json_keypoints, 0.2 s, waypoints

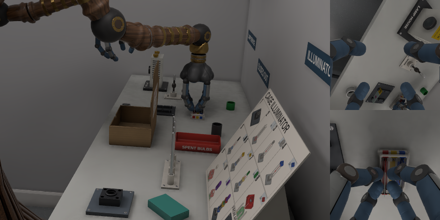R 727 -140 40, 0 -1 -100, 24 -97 1, 15, tips 0 -17 178, 18 1 179, 0 18 179, -17 1 178. L 544 230 190, 40 -1 -92, 59 77 25, 89, tips 0 55 179, 55 0 179, 0 -55 179, -55 0 179. Base. Camera -119 -1523 565, 43 84 -32, 90 -44 5
{"right": {"points": [726.4, -139.2, 159.7, 722.3, -122.9, 39.5, 730.9, -157.1, 39.8], "thumb": [0.0, -17.2, 178.3], "index": [17.7, 0.6, 178.7], "middle": [0.0, 17.7, 179.1], "ring": [-17.3, 0.5, 178.4]}, "left": {"points": [495.7, 231.2, 299.6, 575.8, 272.4, 203.3, 511.3, 188.3, 175.8], "thumb": [0.0, 54.5, 179.2], "index": [54.6, 0.0, 178.8], "middle": [0.0, -54.5, 178.7], "ring": [-54.6, 0.0, 178.8]}, "base": [0.0, 0.0, 0.000]}

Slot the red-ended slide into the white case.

{"right": {"points": [726.5, -139.4, 159.2, 721.3, -118.7, 39.1, 732.1, -161.7, 39.4], "thumb": [0.0, -23.7, 178.5], "index": [20.3, 0.1, 178.4], "middle": [0.5, 20.5, 178.8], "ring": [-22.3, -0.5, 178.4]}, "left": {"points": [495.7, 231.2, 299.5, 576.0, 272.6, 203.3, 511.4, 188.3, 175.7], "index": [54.9, 0.0, 178.8], "middle": [0.0, -54.9, 178.8], "ring": [-55.0, 0.0, 178.8]}, "base": [0.1, 0.1, 0.000]}
